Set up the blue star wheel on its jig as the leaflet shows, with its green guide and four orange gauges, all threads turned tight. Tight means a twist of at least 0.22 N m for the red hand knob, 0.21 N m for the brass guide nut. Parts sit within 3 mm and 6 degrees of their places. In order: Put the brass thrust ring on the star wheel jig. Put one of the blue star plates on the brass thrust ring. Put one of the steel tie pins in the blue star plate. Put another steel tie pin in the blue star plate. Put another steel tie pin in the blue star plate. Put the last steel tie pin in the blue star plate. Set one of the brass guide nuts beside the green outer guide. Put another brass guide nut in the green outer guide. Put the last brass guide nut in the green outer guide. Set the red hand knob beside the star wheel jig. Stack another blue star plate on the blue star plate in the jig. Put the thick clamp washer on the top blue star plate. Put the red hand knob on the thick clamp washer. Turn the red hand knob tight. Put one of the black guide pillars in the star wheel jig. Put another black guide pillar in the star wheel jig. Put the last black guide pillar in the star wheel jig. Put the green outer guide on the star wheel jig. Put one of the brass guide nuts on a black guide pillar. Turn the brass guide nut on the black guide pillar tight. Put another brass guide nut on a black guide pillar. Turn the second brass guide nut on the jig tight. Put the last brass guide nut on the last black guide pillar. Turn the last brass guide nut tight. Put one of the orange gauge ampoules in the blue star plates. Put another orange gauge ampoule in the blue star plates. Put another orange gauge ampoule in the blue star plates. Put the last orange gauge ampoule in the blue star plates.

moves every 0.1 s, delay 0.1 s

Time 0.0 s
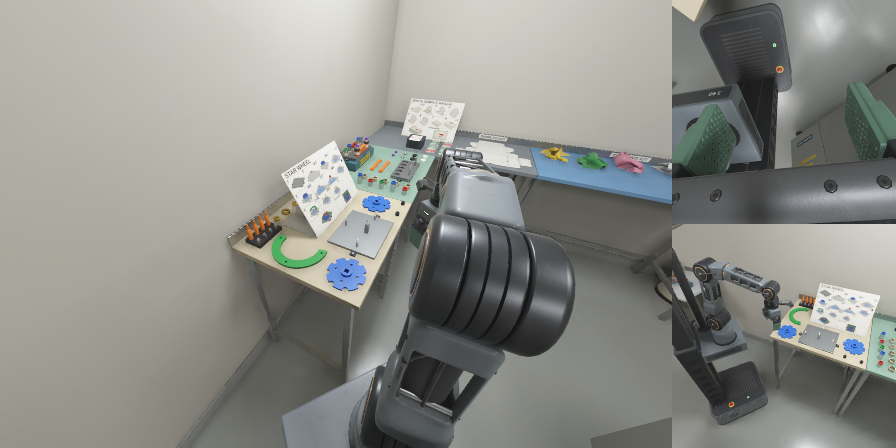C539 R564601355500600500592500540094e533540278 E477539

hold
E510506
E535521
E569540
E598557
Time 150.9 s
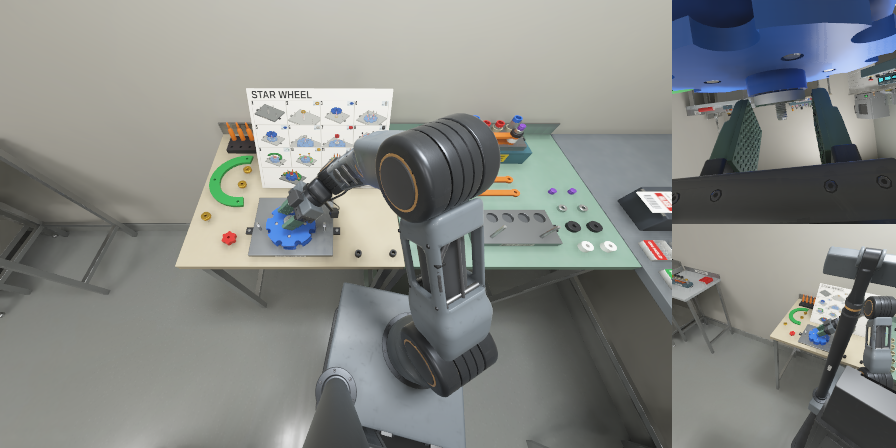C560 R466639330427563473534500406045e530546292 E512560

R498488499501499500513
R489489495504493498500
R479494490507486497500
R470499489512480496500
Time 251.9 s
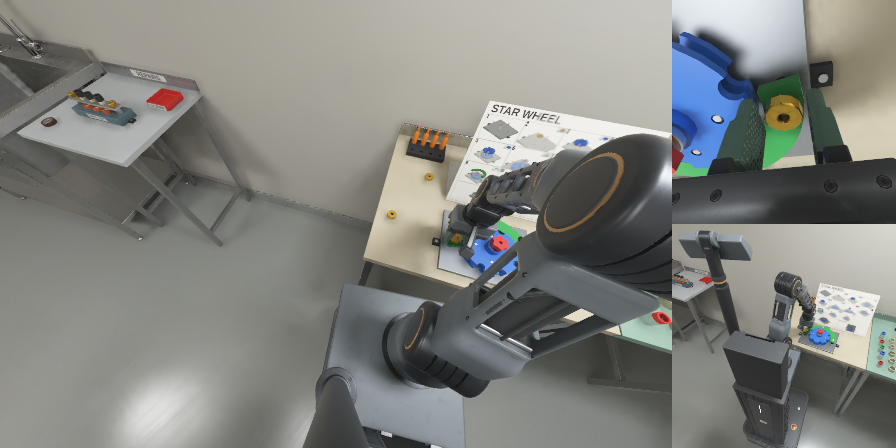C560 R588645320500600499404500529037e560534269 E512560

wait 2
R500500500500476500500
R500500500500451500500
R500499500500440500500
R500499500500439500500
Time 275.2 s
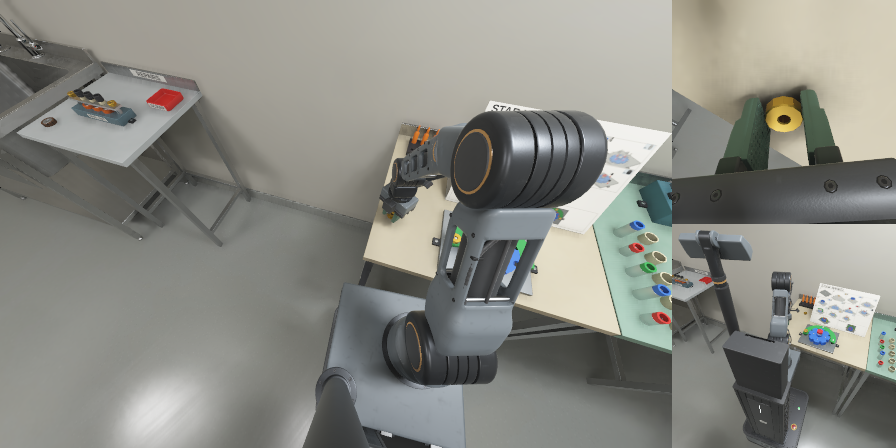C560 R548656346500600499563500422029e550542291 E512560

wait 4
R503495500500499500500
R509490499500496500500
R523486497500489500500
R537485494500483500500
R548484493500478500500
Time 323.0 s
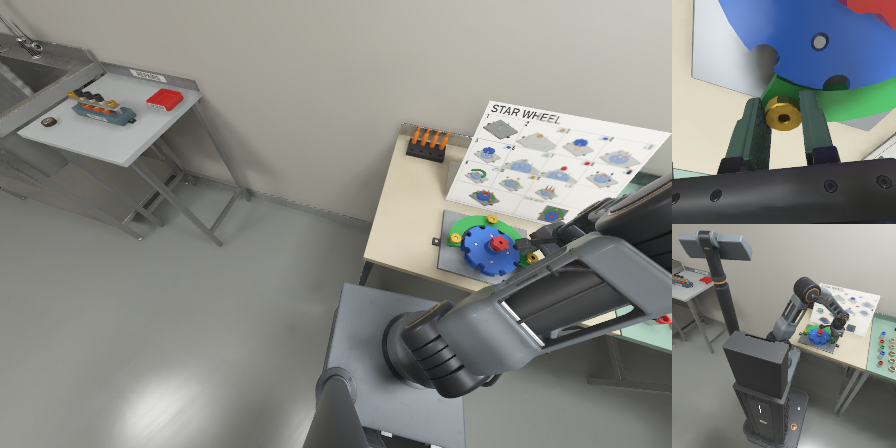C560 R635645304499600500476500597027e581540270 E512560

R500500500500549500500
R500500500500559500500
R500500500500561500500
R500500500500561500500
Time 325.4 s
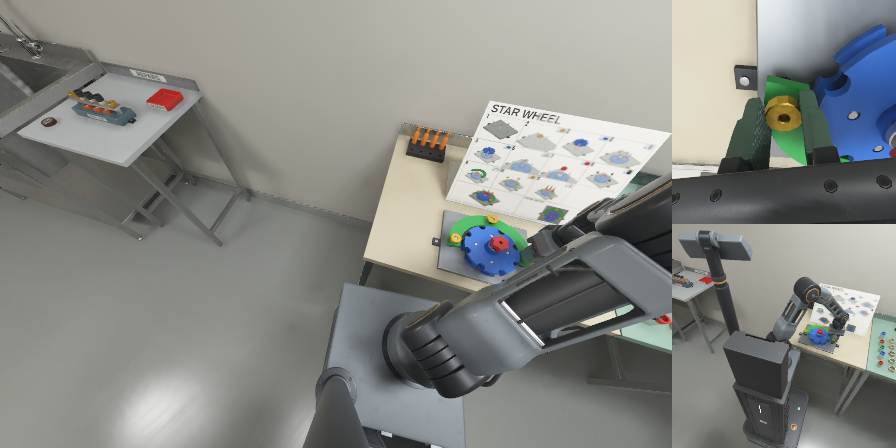C560 R635645304499600500403500525027e581540270 E512560

R500500500500557500510
R500500500500536500500
R500500500500513500500
hold
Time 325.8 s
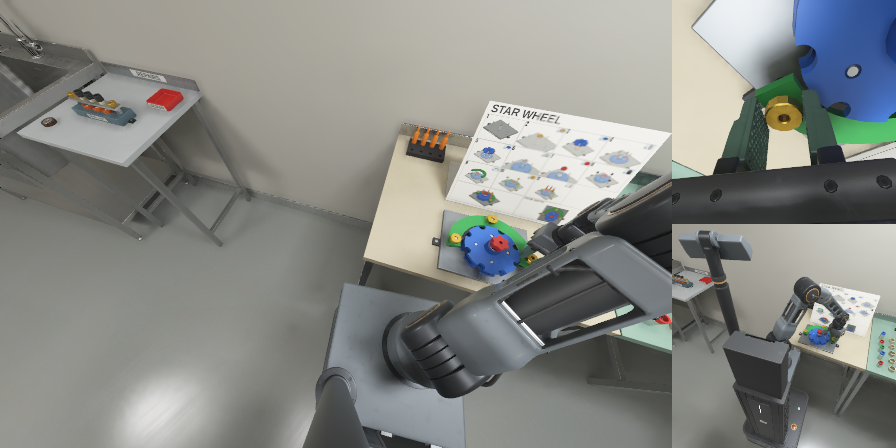C560 R635645304499600500430500572037e581540270 E512560

hold
hold
R500500500500477500500
R500500500500453500500
R500500500500443500500
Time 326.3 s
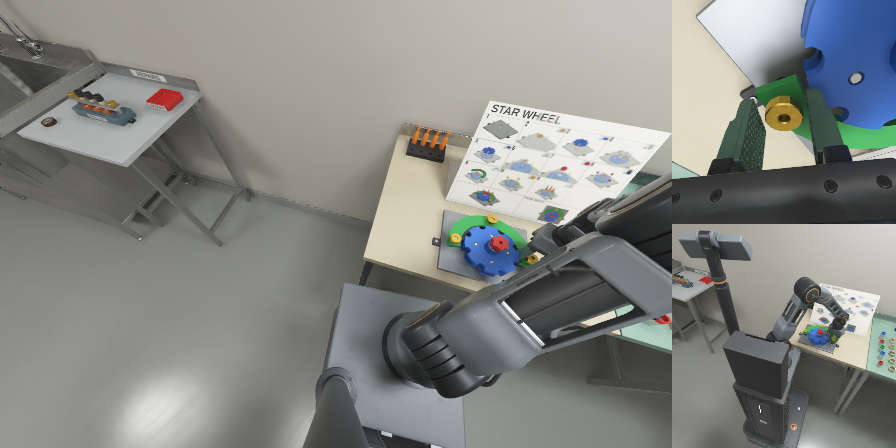C560 R635645304499600500416500554037e581540270 E512560

R500499500500443500500
R500499500500442500500
R500500500500442500500
R500500500500442500500
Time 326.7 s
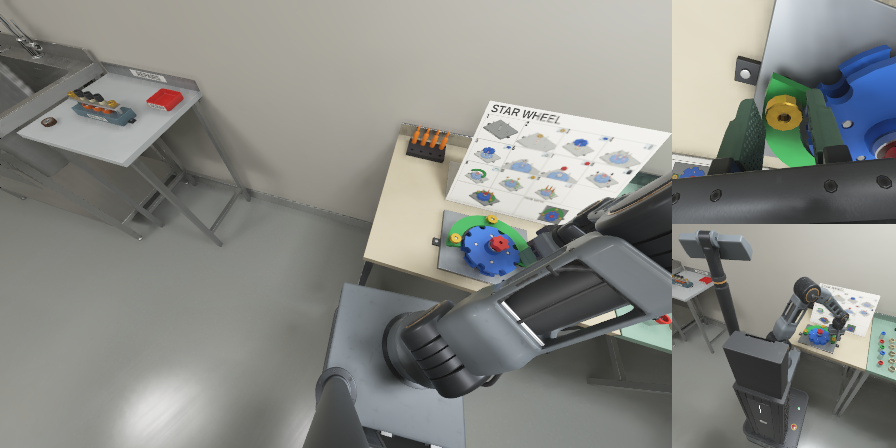C560 R635645304500600499407500464037e581540270 E512560

R500500500500442500500
R500500500500443500500
R500500500500442500500
R500500500500442500500
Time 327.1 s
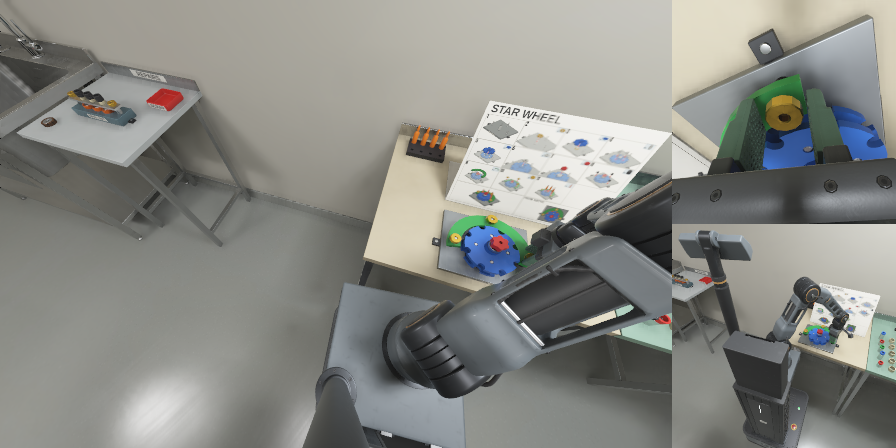C560 R635645304500600500465500406037e581540270 E512560

R500499500500442500500
R500499500500442500500
R500500500500442500500
R500500500500442500500
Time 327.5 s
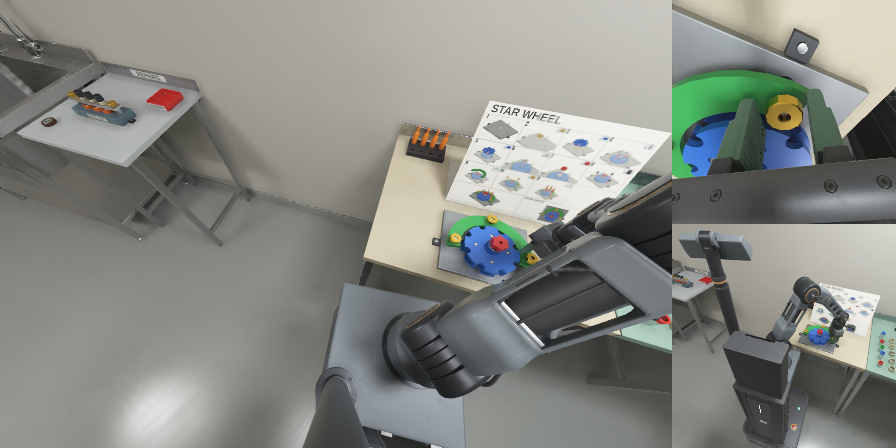C560 R635645304500600500548500412037e581540270 E512560

R500500500500443500500
R500500500499443500500
R500500500499443500500
R500500500500442500500
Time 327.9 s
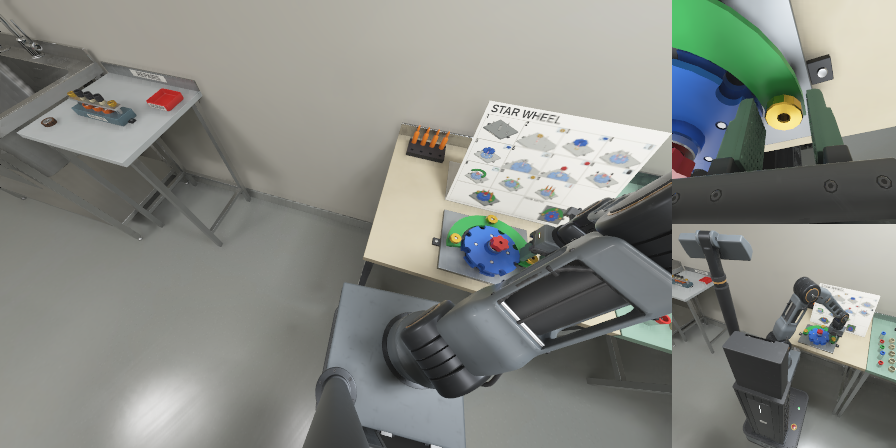C560 R635645304500600500594500467037e581540270 E512560

R500500500500442500500
R500500500500442500500
R500500500500443500500
R500500500500443500500
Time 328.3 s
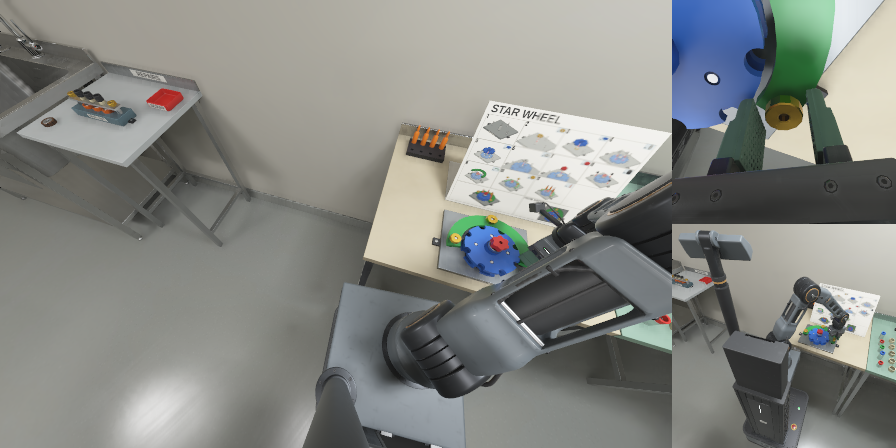C560 R635645304500600500582500557037e581540270 E512560

R500500500500442500500
R500500500500442500500
R500500500500446500463
R500500500500466500500
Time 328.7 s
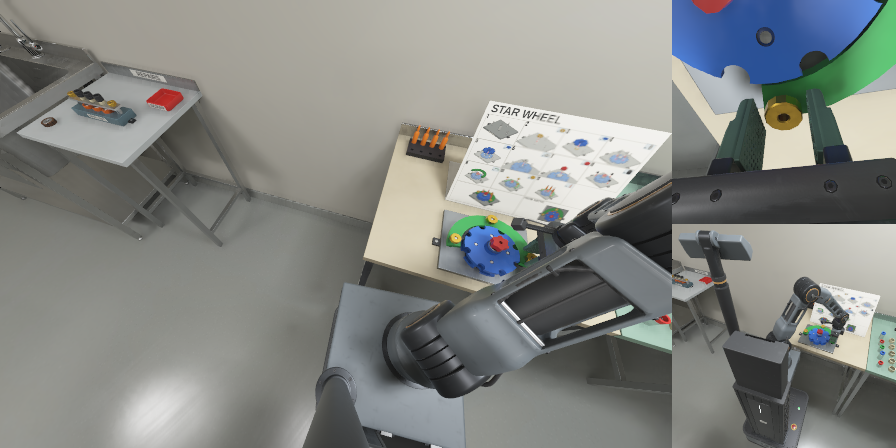C560 R635645304500600500522500598037e581540270 E512560

hold
hold
hold
hold
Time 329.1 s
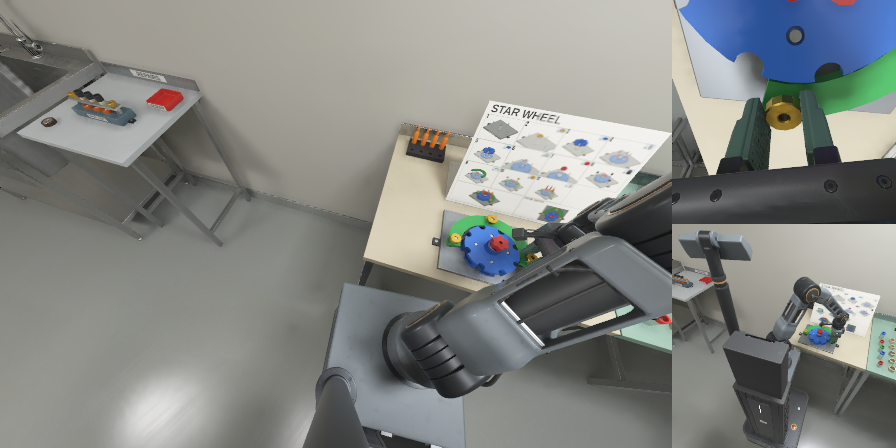C560 R635645304500600500502500600028e581540270 E512560

hold
hold
R500500500500523500500
R500500500500547500500
R500500500500557500500
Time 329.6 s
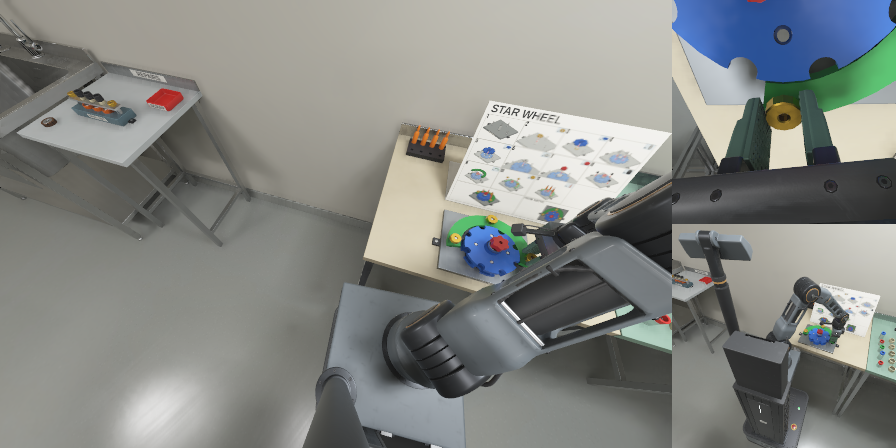C560 R635645304500600500534500594027e581540270 E512560

R500500500500557500500
R500500500500558500500
R500500500500558500500
R500500500500557500500
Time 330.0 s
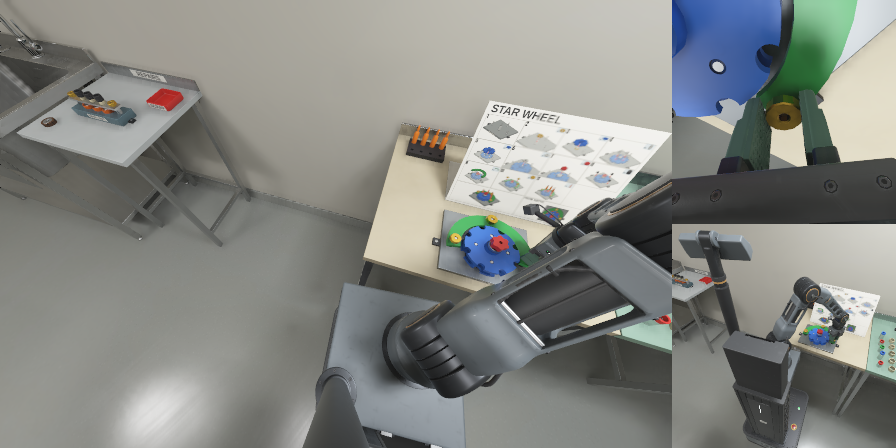C560 R635645304500600500588500547027e581540270 E512560

R500500500500558500500
R500500500500558500500
R500500500500557500500
R500500500500557500500
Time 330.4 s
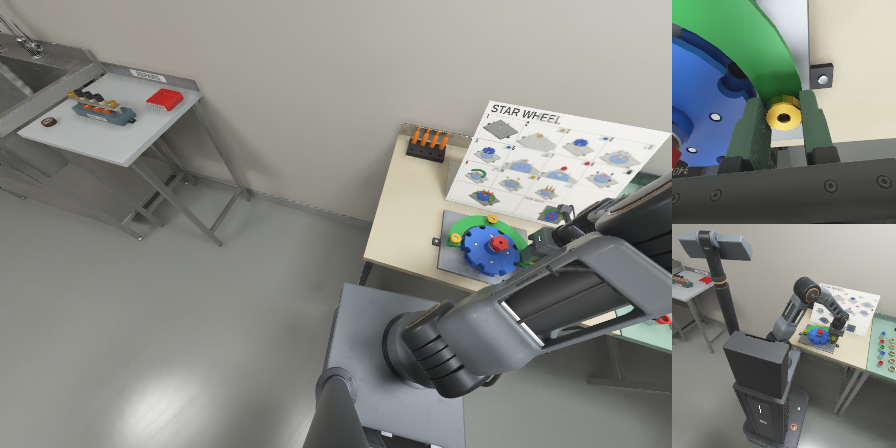C560 R635645304500600500594500465027e581540270 E512560

R500500500500558500500
R500500500500559500500
R500500500500557500500
R500500500500557500500
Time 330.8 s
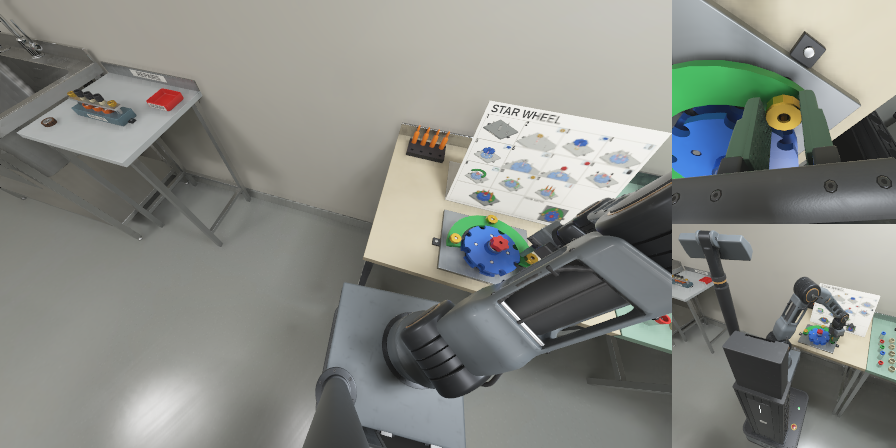C560 R635645304500600500526500403027e581540270 E512560

R500500500500558500500
R500500500500558500500
R500500500500558500500
R500500500500558500500
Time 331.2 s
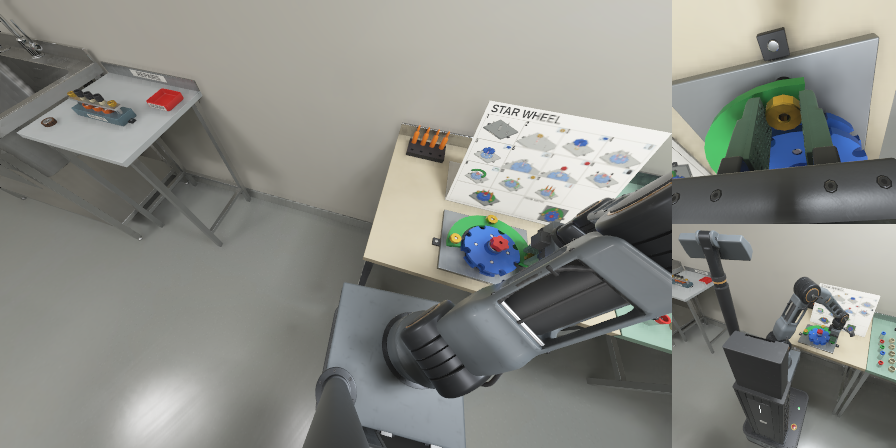C560 R635645304500600500454500411027e581540270 E512560

R500500500500558500500
R500500500500558500500
R500500500500557500500
R500500500500557500500
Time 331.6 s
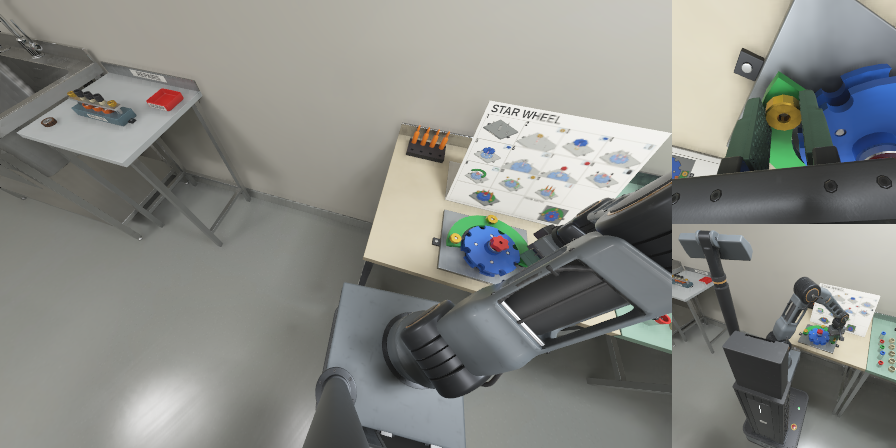C560 R635645304500600500401500486027e581540270 E512560

R500500500500558500500
R500500500500557500500
R500500500500554500510
R500500500500534500500
